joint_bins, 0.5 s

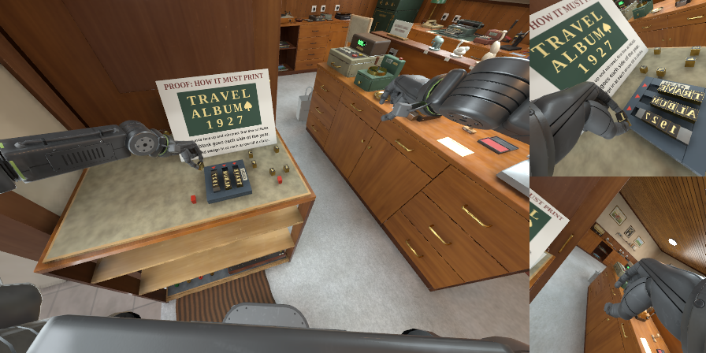R joints 119 72 -103 125 50 -61 65, 544 -268 317, 47 0 -88, 88 0 47, 19, tips 12 18 104, 13 61 105, 6 37 63, -9 34 55, -18 33 50. L joints 104 64 -119 103 88 -33 34, 547 251 100, -7 -28 -96, -98 20 2, 8, tips 12 -25 104, 13 -55 105, 6 -37 52, -9 -35 47, -18 -35 43. Torso joints 730. Base. Camera 129 2 536, 65 3 -76, 5 -100 0

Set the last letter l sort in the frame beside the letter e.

128 128 128 127 128 129 128 60 128 128 128 128 128 128 128 128 128 128 128 128 128 128 128 128 127 128 128 128 128 128 0 128 128 128 128 128 128 128 128 128 128 128 128 128 128 128 128 129 240 68
